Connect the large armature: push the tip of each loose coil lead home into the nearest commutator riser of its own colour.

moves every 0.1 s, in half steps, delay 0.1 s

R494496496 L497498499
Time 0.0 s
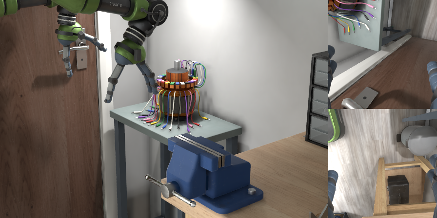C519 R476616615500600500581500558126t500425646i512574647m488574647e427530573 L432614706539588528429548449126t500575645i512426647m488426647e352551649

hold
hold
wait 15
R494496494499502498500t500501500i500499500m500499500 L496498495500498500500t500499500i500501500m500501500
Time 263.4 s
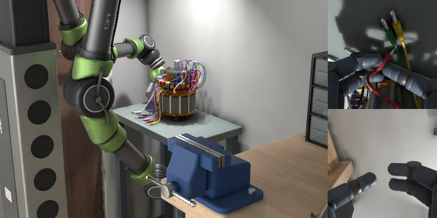C519 R548674612577500564436500577014t500484630i512515631m488515631e453601565 L495668745499592461599507514000t500509630i512491632m488497631e429600695

Lt500494497i500505498m500500498
hold
hold
hold
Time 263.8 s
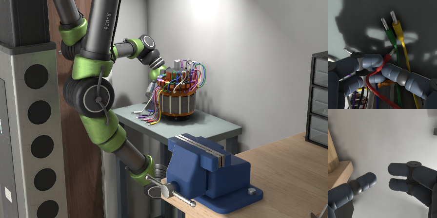C519 R548674612577500564436500577014t500484630i512515631m488515631e453601565 L495668745499592461599507514000t500508629i512492631m488497630e429600695

hold
L495496498500498500500
L493492498503496501500
L489482506506490506500
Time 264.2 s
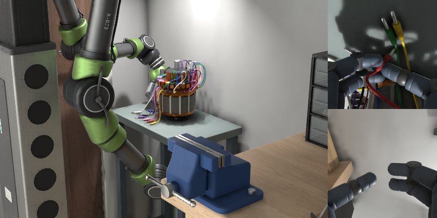C519 R548674612577500564436500577014t500484630i512515631m488515631e453601565 L495668745499592461599507514000t500507629i512492631m488497630e429600695

L488476515512484511500
L493474524517476513500
L499480528520472514500
L509486531521470516500
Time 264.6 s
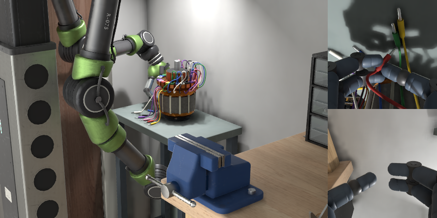C519 R548673612577500564436500577014t500484630i512515631m488515631e453601565 L493664747497594466597511523000t500507629i512492631m488497630e428601692

L518492532520472514500
L523498530518474515500
L526504527517476513500
L528510524515480512500
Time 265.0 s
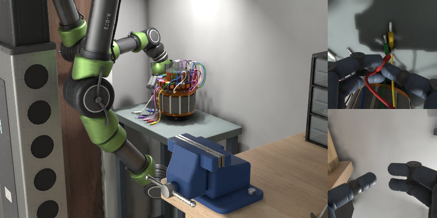C519 R548674612577500564436500577014t500484630i512515631m488515631e453601565 L496663753494597476590516540000t500507629i512492631m488497630e429601692

L526512520513482508500
L520508514508488506500
hold
hold
